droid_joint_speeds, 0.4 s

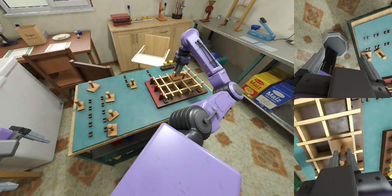R joints 119 116 87 99 -40 -144 -19, 280 -642 142, 6 2 -100, 85 -53 5, 22. L joints 159 33 52 116 -9 -95 116, 370 110 251, 0 0 -100, 48 -88 0, 94. Torso joints 671. Base. Head -52 52. Camera 96 -60 560, 38 -49 -78, -79 -61 0

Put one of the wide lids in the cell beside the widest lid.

[-0.14, -0.08, 0.02, -0.03, 0.04, -0.08, 0.09, 1.00, 0.00, 0.00, 0.00, 0.00, 0.00, 0.00, 0.00, 0.00, 0.000, 0.000, 0.000, 0.000, 0.00, 0.00]
